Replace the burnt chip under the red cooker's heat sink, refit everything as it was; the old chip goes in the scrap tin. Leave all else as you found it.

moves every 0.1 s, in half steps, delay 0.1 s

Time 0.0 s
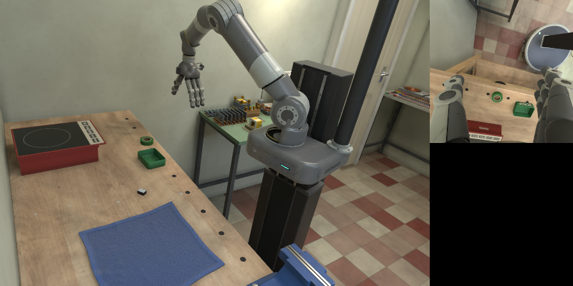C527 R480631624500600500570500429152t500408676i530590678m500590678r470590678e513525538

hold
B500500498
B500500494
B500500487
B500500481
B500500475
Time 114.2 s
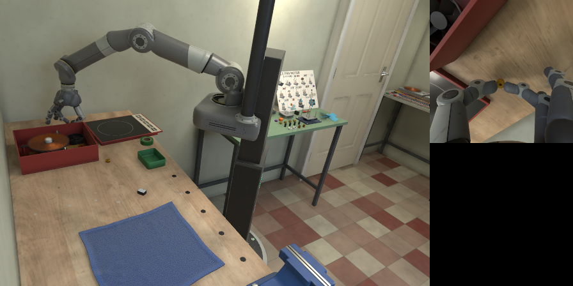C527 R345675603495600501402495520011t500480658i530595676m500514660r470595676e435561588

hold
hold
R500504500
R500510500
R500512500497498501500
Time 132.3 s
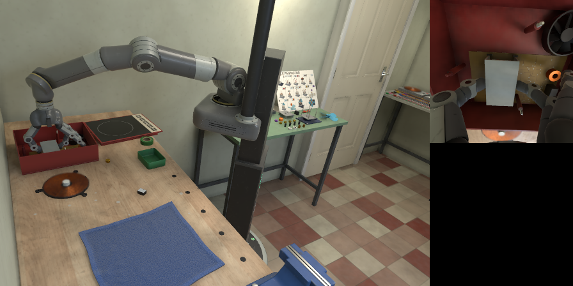C527 R353671535500600500583500556056t500458669i530619662m500537668r470619662e446567539

Ri500492505r500492506
Ri500492505r500492505
Ri500492505r500492505
R500492500i500492505r500492505
R500480500i500492505r500492505
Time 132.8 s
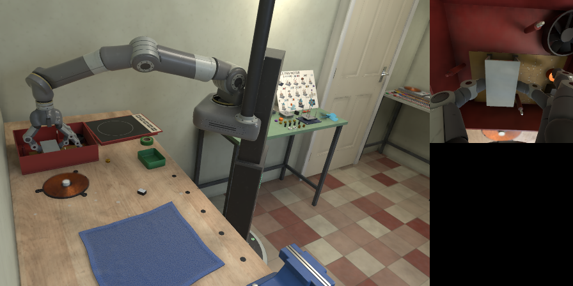C527 R353671535500600500583500556055t500459666i530607670m500538666r470607670e446567539

R502462501i500491504
R502446501
R507432494501498498500
R514418480
R530430458500494500500
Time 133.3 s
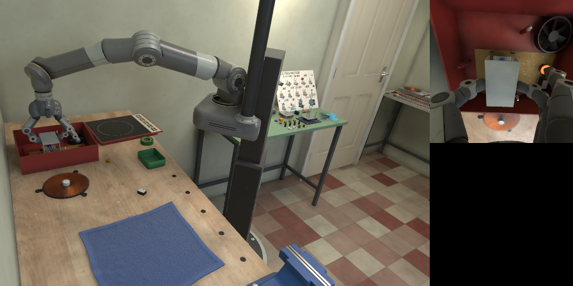C527 R354659535500600500582500557055t500459666i530595676m500538666r470599675e448560539

R551462429500492500500
R563490415501490498500
R563498410501490498500e551482448
R565500411500490500500
R565500411500488500500
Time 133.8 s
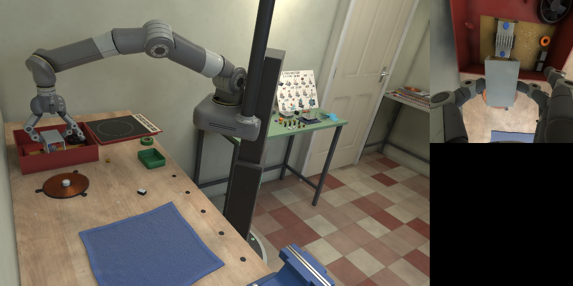C527 R365649518500600500579500562055t500459666i530595675m500538666r470599675e460550529

R565498411501490498500
R562498412501490498500
R564500413500490500500
R566500411500490500500
R565500409500488500500
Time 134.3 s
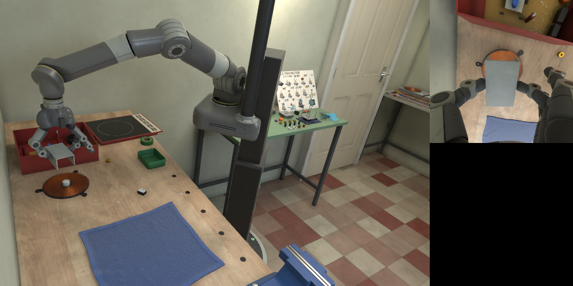C527 R385649491500600500571500570055t500459666i530595675m500538666r470599675e474546518

R563500410501488498500
R564500413499490497500
R564500413498490499500
R561508416500490500500
R557526421500490500500
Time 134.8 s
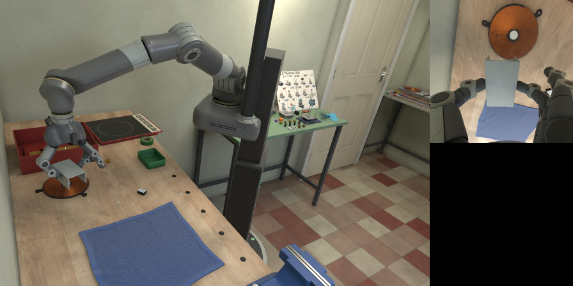C527 R403649466501600500564500577055t500459666i530595675m500538666r470599675e484547510

R543552441
R521580472498498499500i500499501m500492498
R505582493
R497564503
R499536502
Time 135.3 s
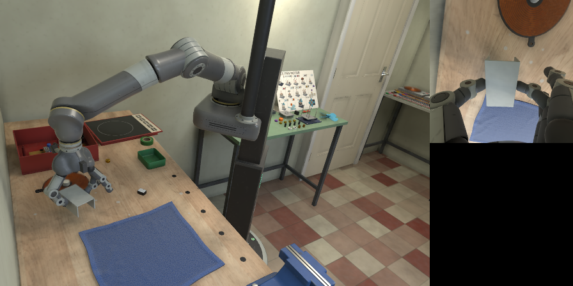C527 R412663453501600500560499580055t500459666i530595676m500538666r470599675e487558504

R502514501
R499502502
hold
hold
hold
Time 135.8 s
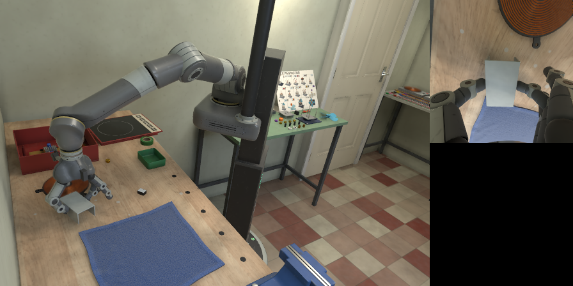C527 R412670453501600500560500580055t500459666i530594676m500538666r470599675e486560503

R500506500
R499512502
R499516502500498500500
R499516502
hold
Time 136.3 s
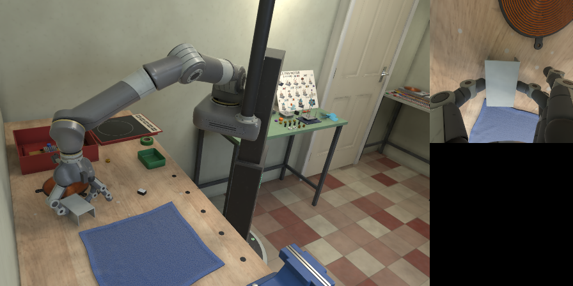C527 R412673453501600500559500581055t500459666i530594676m500538666r470599675e486561503

R500502500
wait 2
Rt500503499m500496499
Rt500499500m500499500
Rt500499502m500501503
Rt500498504m500502505
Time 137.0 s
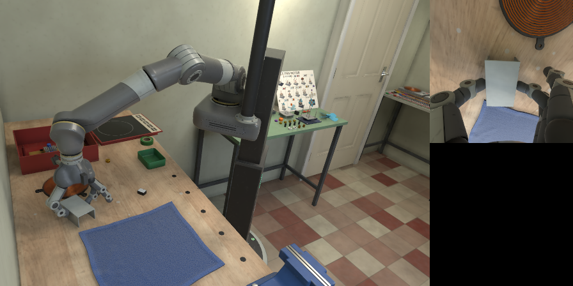C527 R412674453501600500559500581057t500458666i530594676m500538667r470599675e485562503

Rt500498506m500504507
Rt500494509i500509496m500506510r500507496
Rt500495506i500519490m500506507r500514491
Ri500523486r500515491
Rt500499501i500519487r500514490
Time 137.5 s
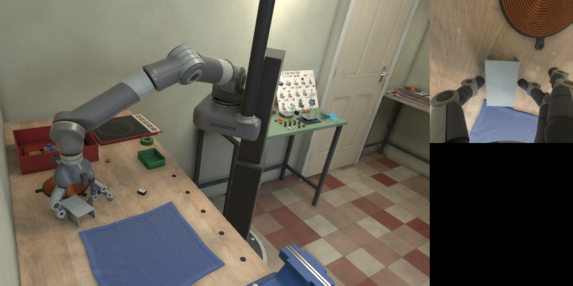C527 R412674453501600500559500581072t500451676i530607670m500546678r470608670e485562503

Rr500513490
Ri500507494r500510492
Ri500504496
Rr500503497
Ri500505496
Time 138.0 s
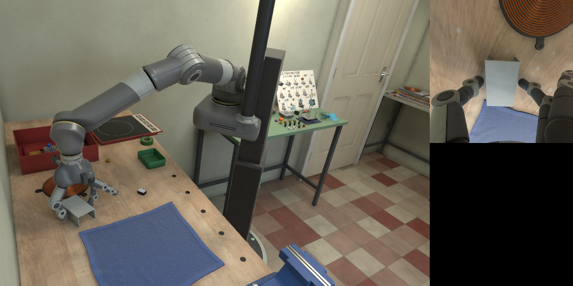C527 R412674453501600500559500581073t500450676i530621660m500547678r470624658e485562503

Ri500505496
Rr500504497
Ri500501499
R499488502t500507491m500492488r500503497
R499464502t500511486m500488483
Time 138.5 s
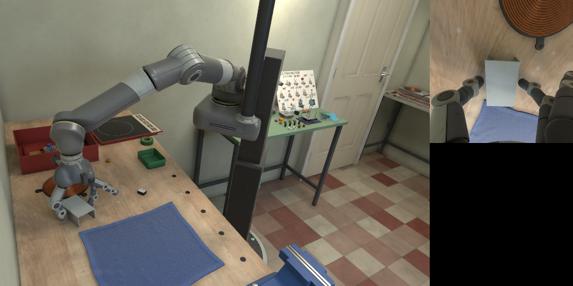C527 R412674453501600500559500581073t500451676i530624658m500547678r470624657e485562503

R499438502t500512483m500489484
R498416506501502498500t500510488m500490492
R485416522501504498500t500507493m500490497
R466432547499506497500m500494499
R451458569499508497500t500503499m500494499
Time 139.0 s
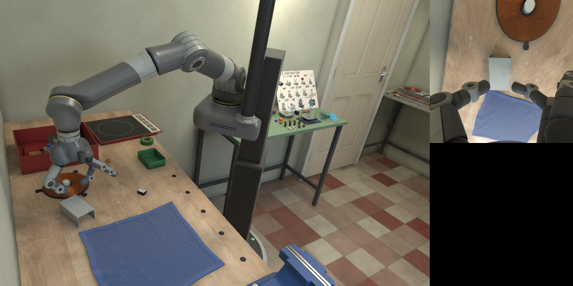C527 R409655457501600499561500579038t500467658i530623659m500528661r470625657e487552506

R442482583499510497500t500503501m500495500
R439496584497510497500t500505502
R439500586497510497500t500504500m500498499r500499501
R439500586499512497500t500509497i500499501m500491495r500495504
R439500586499512497500t500500499i500502498m500498500r500500501
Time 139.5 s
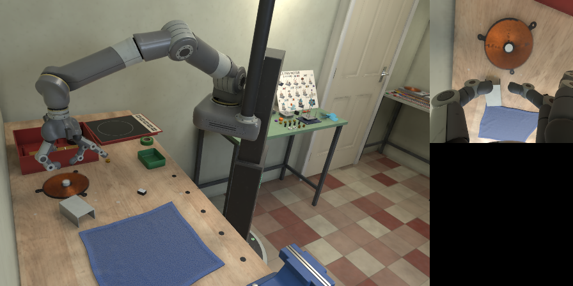C527 R393651480504600497568500573027t500472658i530623659m500523660r470624657e477547515

R439500584496510499500t500504498i500499501m500491497r500497503
R439502586496510499500t500500502i500502498m500504503r500503498
R441500587499512497500
R441500585499512497500
R439500584496510499500i500503497
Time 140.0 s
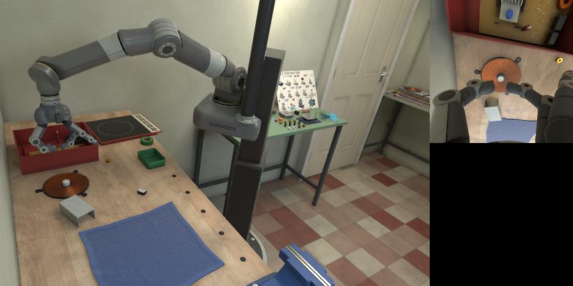C527 R376651503506600494576500565022t500475658i530622659m500521660r470624658e464548526

R439498586496510499500
R439502584498512499500
R444508577498510499500i500504496
R459518560498508499500
R478530532498504499500
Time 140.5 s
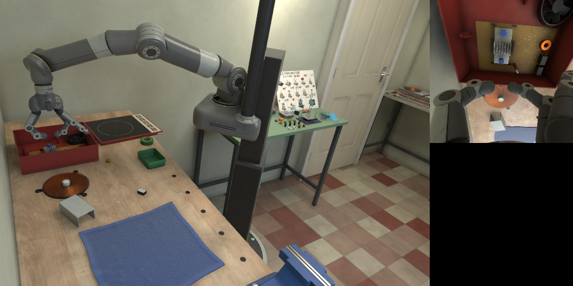C527 R361652524507599491581500558024t500475658i530622659m500522660r470624658e451554538

R495528509
R500514500
hold
hold
hold
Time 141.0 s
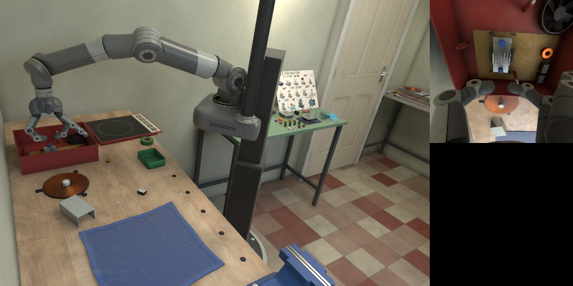C527 R358657528507599490582500557024t500475658i530622659m500522660r470624658e448558541

R499522497
R498544499500502500500
R500560500e493534491
R499562502
R502550501
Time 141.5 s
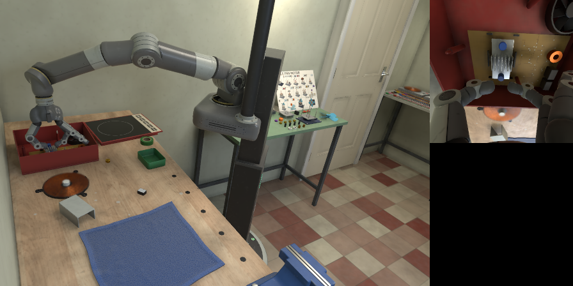C527 R358665528507599490583500556024t500475658i530622659m500522660r470624658e446563540

R500532500
R500514500
hold
hold
Rt500505500i500503498m500495500
hold
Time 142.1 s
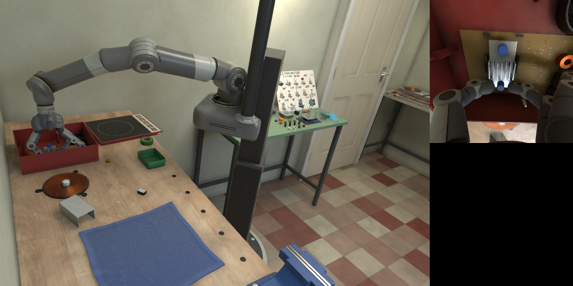C527 R358673528507599490583500556024t500475658i530622659m500522660r470624658e445568540

Rt500505500m500495500
Rt500504500m500495500
Rt500503500m500495500
Rt500498500m500495500
Rt500503497i500499501m500494496
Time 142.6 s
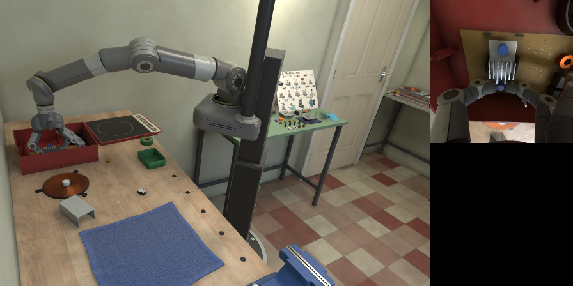C527 R358673528507599490583500556012t500480659i530625657m500515661r470624658e445568540

Rt500511493i500494505m500482488r500497503
Rt500519488i500493506m500473479r500493506
Rt500519488i500492506m500471479r500490508
Rt500519489i500492506m500470479r500492507
Rt500519489i500492506r500492506
Ri500492505m500469478r500492506
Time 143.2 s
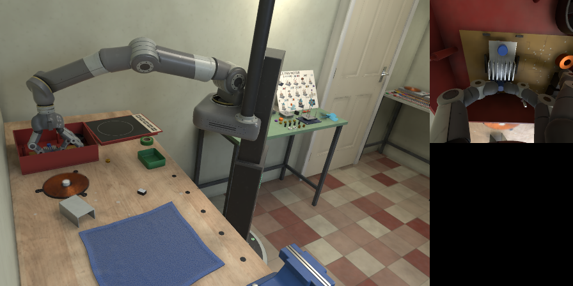C527 R358674528507599490583500556008t500482657i530616663m500513659r470616665e445568540

Rt500519488i500492505r500495504
Ri500492505
Rr500507495
Ri500485507
Ri500489505
